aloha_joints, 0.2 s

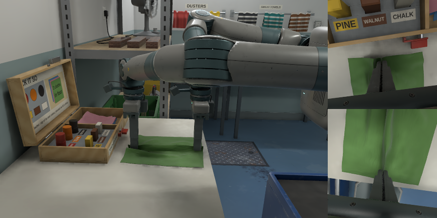R joints 104 9 -112 109 -83 67 -86, 495 38 19, 0 0 -100, 4 -100 0, 2. L joints 95 13 -106 72 99 -78 59, 707 48 18, 0 0 -100, 4 -100 0, 2. Torso joints 600. Base. Camera 547 898 426, 7 -95 -31, -100 -8 1
[1.663, 0.233, -1.844, 1.255, 1.733, -1.354, 1.031, 0.02, 1.821, 0.154, -1.960, 1.901, -1.442, 1.168, -1.507, 0.02, 0.600, 0.000, 0.000, 0.000]

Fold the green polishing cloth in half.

[1.699, 0.232, -1.826, 1.257, 1.755, -1.399, 1.040, 0.02, 1.858, 0.163, -1.925, 1.905, -1.395, 1.198, -1.521, 0.03, 0.600, 0.000, 0.000, 0.000]
